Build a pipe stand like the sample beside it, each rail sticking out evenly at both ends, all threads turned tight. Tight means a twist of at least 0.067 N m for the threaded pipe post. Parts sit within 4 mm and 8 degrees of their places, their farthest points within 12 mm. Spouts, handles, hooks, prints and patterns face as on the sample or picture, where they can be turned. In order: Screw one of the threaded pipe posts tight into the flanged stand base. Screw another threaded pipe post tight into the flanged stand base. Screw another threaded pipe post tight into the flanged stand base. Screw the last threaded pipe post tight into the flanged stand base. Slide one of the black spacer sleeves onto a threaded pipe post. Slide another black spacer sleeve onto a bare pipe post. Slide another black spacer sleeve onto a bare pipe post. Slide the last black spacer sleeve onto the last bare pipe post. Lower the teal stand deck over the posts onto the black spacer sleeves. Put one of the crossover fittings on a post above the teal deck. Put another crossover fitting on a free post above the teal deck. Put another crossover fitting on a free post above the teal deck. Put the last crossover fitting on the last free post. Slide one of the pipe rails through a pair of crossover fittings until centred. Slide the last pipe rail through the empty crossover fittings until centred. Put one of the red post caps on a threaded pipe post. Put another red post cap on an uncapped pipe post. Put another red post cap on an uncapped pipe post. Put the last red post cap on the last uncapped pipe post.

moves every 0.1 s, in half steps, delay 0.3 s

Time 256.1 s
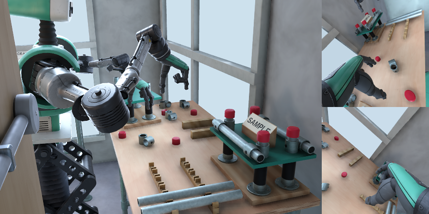C518 R515570510496600506590501543055t515499624i515594626m506544575r490540567l479539559e468557423 L477605570499600492416504554089t515505625i523401625m506401625r490460566l478461560e401573650

R536502406494500497500 L516544446507516497500
R530502419 L508524471
R523502439496500497500
R513500468
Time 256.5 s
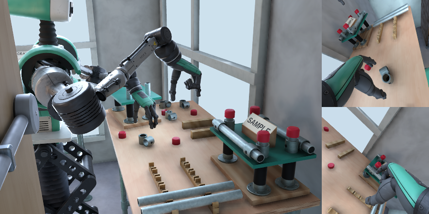C518 R524571487498600502590501543055t515499624i515594626m506544575r490540567l479539559e453551411 L483620552500600499426501567089t515505625i523401625m506401625r490460566l478461560e419586637

hold
R502500500
hold
R500500500 L500504500
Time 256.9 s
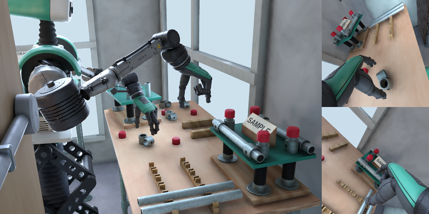C518 R528571476500600500590500543055t515499624i515594626m506544575r490540567l479539559e448549409 L484622549501600500428500569089t515505625i523401625m506401625r490460566l478461560e419587636

L500526500500498500500e498502502
L500550502500496500500
L502556502
L500548500
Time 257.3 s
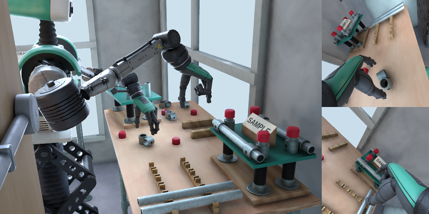C518 R529571476500600500590500543055t515499624i515594626m506544575r490540567l479539559e449549409 L484622549501600500428500569089t515505625i523401625m506401625r490460566l478461560e419587636

L498528500
L500510500500500500500
hold
hold
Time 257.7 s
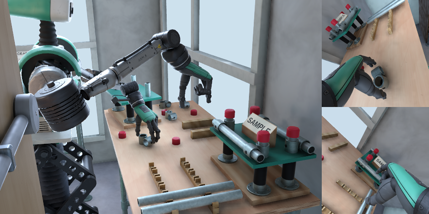C518 R528571476500600500590500543055t515499624i515594626m506544575r490540567l479539559e449550409 L484633550500600500426500568089t515505625i523401625m506401625r490460566l478461560e417590636

Lt500498500i500503500m500503500
Lt500496500i500505500m500505500
Lm500505500
Lt500497500i500504500m500505500
Lt500497500i500504500m500505500
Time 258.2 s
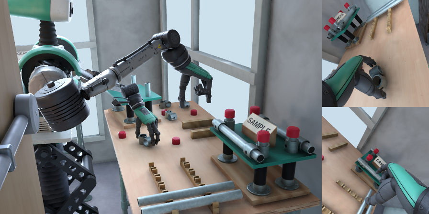C518 R528571476500600500590500543055t515499624i515594626m506544575r490540567l479539559e449550409 L484634550500600500426500568087t515504625i523403626m506403625r490460566l478461560e417590635

Lt500497500i500504500m500505500
Lt500497500i501504500m500505500
Lt500497500i501505500m500505500
Lt500497500m500505500
